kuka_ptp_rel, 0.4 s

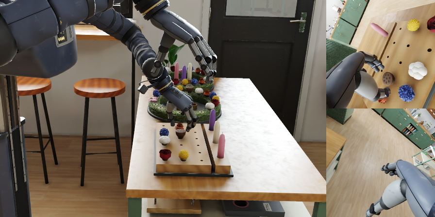R joints 91 66 -71 122 -109 86 -126, 500 -268 410, 0 0 -100, 100 0 0, 96, tips 15 -12 123, 21 106 124, 4 106 125, -13 107 122, -28 104 102. L joints 37 57 -73 122 15 -65 52, 446 217 90, 6 20 -98, -95 32 0, 47, tips 15 -16 124, 24 -78 125, 6 -78 125, -10 -40 67, -21 -39 60. Torso joints 799. Base. Camera 603 -1109 640, -15 93 -34, 98 18 3

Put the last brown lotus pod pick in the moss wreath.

L: PTP_REL {A1 -1.99, A2 -1.36, A3 -0.57, A4 -3.04, A5 -2.75, A6 2.27, A7 0.80}
L: GRIP(34.9)
L: SET_thumb({thumb_x 0.0, thumb_y -6.1, thumb_z 0.1})
L: SET_index({index_x 0.0, index_y 7.1, index_z 0.0})
L: SET_middle({middle_x 0.0, middle_y 7.2, middle_z 0.0})
